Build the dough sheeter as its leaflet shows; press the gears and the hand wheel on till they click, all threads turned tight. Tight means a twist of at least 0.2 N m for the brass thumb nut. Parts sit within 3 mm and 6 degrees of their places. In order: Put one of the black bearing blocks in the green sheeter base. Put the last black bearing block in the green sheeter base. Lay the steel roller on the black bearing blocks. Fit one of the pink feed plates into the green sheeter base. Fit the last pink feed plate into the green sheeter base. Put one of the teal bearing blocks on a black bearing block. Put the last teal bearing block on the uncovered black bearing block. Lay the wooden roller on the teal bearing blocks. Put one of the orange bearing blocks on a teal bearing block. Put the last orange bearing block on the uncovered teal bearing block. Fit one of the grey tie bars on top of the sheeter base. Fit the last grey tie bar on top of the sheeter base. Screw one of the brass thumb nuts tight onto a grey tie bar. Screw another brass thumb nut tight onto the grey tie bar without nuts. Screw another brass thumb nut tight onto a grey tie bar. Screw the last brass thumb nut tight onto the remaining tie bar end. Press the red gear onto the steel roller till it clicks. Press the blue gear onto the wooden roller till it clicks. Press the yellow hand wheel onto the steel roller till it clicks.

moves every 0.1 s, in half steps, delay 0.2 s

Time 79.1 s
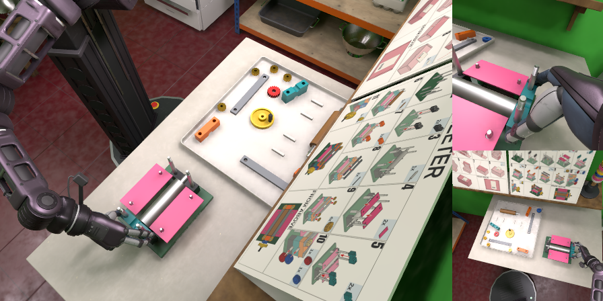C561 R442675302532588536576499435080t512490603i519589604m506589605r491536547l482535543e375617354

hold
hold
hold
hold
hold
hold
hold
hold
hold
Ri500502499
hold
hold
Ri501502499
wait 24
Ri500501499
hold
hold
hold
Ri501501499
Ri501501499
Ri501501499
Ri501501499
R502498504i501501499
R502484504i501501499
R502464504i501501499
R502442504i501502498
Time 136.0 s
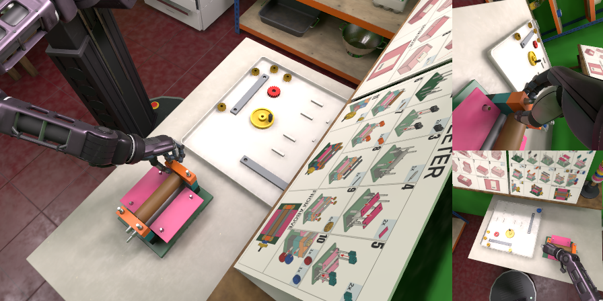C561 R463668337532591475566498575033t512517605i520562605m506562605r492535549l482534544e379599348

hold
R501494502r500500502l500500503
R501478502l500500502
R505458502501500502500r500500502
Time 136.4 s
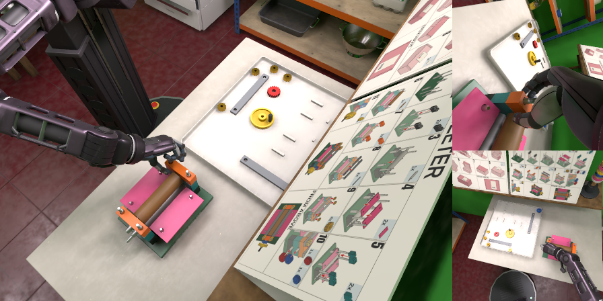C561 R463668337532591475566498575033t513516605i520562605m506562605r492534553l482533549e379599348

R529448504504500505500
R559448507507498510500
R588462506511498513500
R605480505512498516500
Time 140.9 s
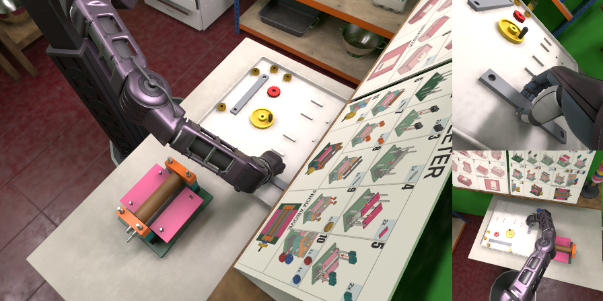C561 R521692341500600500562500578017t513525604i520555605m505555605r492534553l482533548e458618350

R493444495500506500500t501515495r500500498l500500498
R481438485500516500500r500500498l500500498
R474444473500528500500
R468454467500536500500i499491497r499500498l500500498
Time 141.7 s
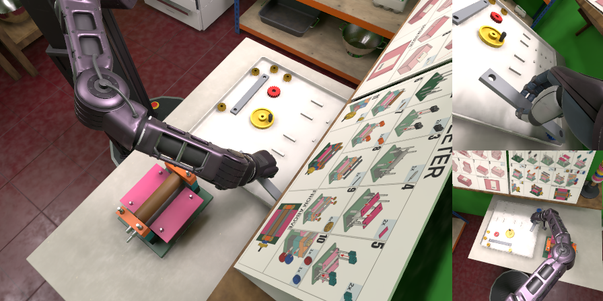C561 R513676332500600500583500556017t512525604i520554605m505555605r491534549l482533544e439605339

R466468461500540500500
R466468461500540500500
R466470461500540500500
R466470461500540500500
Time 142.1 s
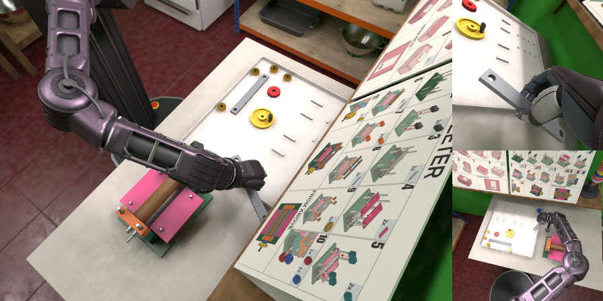C561 R506669323500600500596500527017t512525604i520554605m505555605r492535547l482534543e428601337

R465470459500540500500
R466468461500540500500
R464468462500542500500
R466468461500542500500
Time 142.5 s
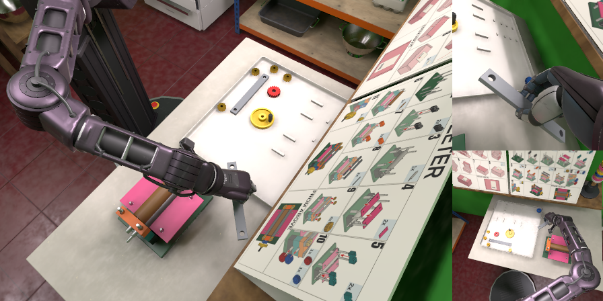C561 R500664315500600501600500503017t512525604i520554605m505555605r492535547l482534543e418599336

R466468461500540500500
R466470461498540501500
R466470461498540501500
R466468461500542500500
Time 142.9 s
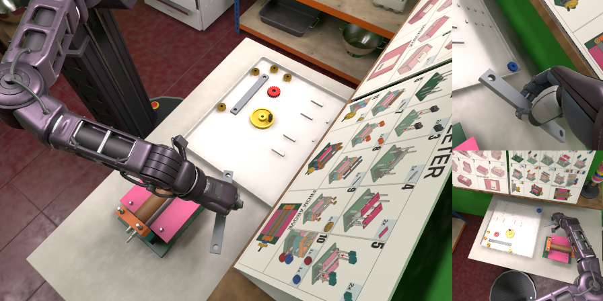C561 R493658307500600500597500475017t512525604i520554605m505555605r492535547l482534543e411597337

R466470463500540500500
R469472464500538500500
R476478474500528500500
R488488488500516500500
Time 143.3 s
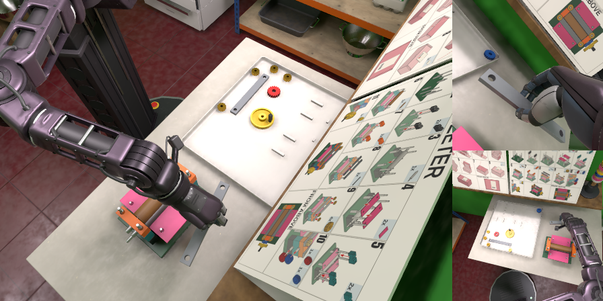C561 R485651298500600500585500447017t512525604i520554605m505555605r492535547l482534543e406596338

hold
R501500502498500501500
hold
B500501499
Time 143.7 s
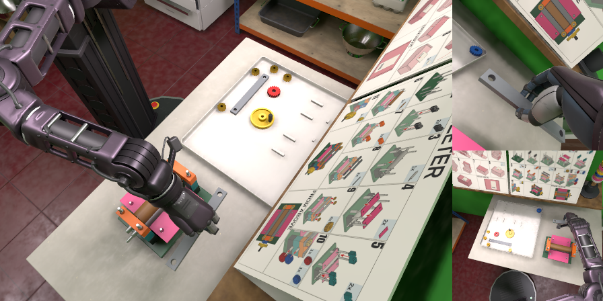C561 R484651297500600500583500444017t512525604i520554605m505555605r492535547l482534543e405596338

B496509495
B489522489
B483536482
B480544477
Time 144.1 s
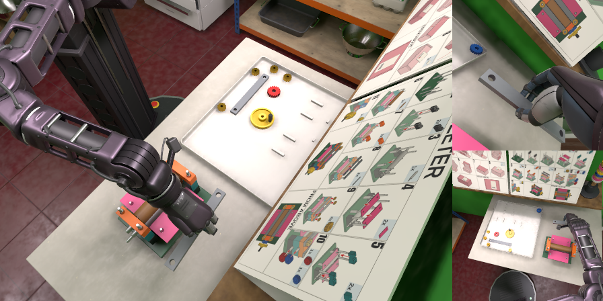C561 R481652299499600500582501443017t512525604i520554605m505555605r492535547l482534543e401596342

B480544477
B483537481
B489523488
hold
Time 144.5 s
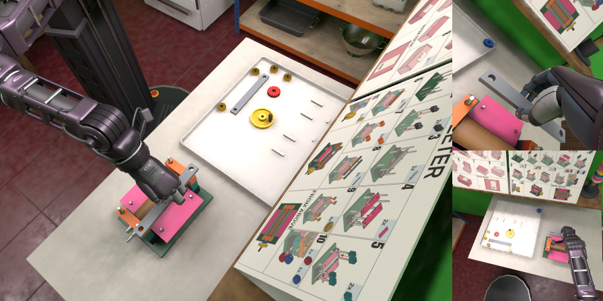C561 R463650317500600499578499437017t512525604i520554605m505555605r492535547l482534543e389596361

hold
Ri498492498m500492497r500501500l500501499
hold
hold
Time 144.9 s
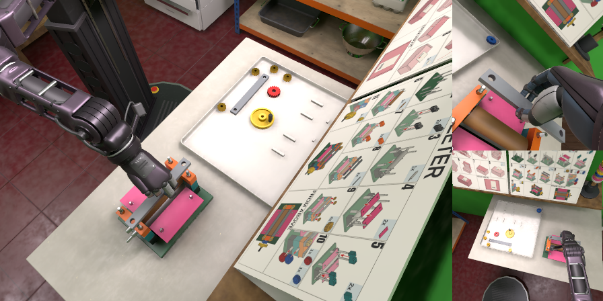C561 R463652315500600500578500437017t512525604i520554605m505554605r492535547l482534543e388596364

hold
hold
hold
R501516502
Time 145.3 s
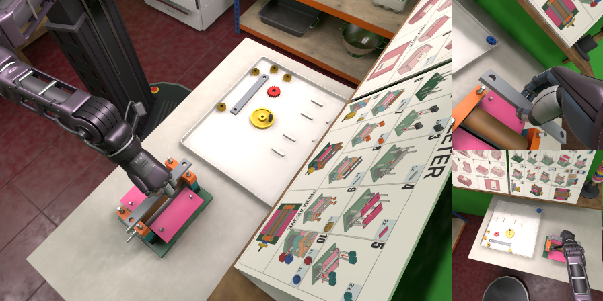C561 R463651316500600500578500437017t512525604i519554605m505554605r492535547l482535542e387596364

R502528504
R502524504
hold
hold
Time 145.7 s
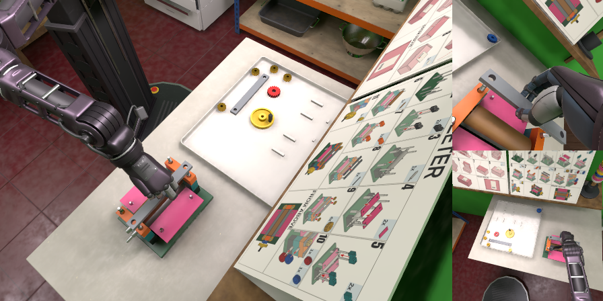C561 R463655316500600500578500437017t512525604i519554605m505554605r492535547l482535542e388596363

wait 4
R502500504
hold
hold
R501498502
hold
R501502502
R500510504497500499500
R498516505496500497500
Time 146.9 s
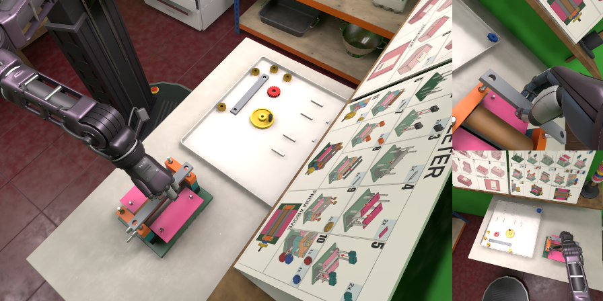C561 R463655316500600500578500437017t512525604i519554605m505554605r492535547l482535542e388596363

R499518503
R499520503
R501522502
R501524502
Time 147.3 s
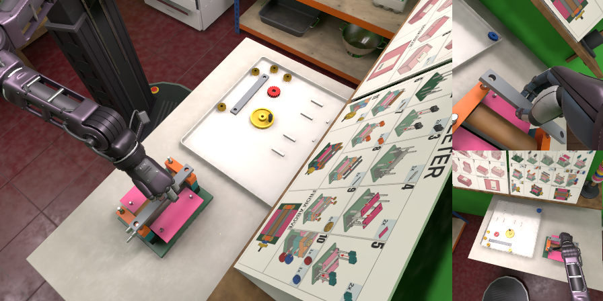C561 R463660316501600498578498437017t512525604i519554605m505554605r492535547l482535542e389596363

R501526502
R502520504
hold
Rt501515496r500501499
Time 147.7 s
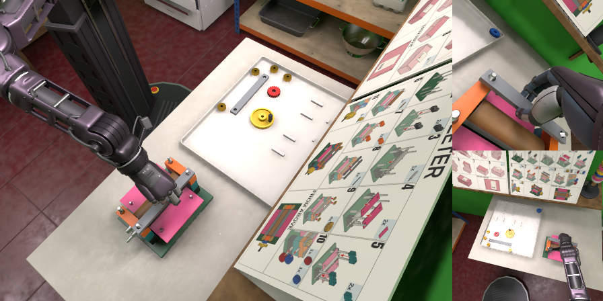C561 R463664316501600498578498437017t512525604i519554605m505554605r492535547l482535542e390597363

hold
hold
Rt500508498i500496499m500496499
Rt500500499i500501500m500501500r500499500
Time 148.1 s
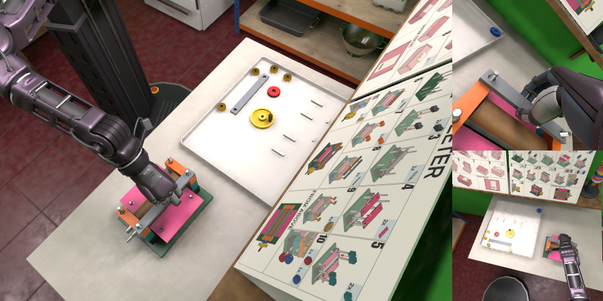C561 R463664316501600498578498437017t512524604i519554605m505554605r492536547l482535542e390597363

Rt500498500i500503500m500502500
Rt500496500i500504500m500504500
Rt500494500i500507500m500507500r500500501l500500501
Ri500505500m500505500r500499505l500499502
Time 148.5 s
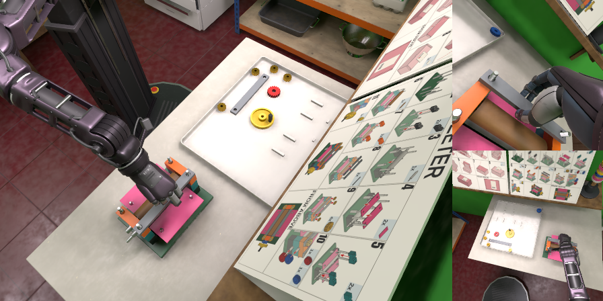C561 R463664316501600498578498437022t512522604i519557605m505557605r492535547l482535542e390597363

Rr500499504l501498505
Rm500501500l500499503
Rr500498503
Rl500500501
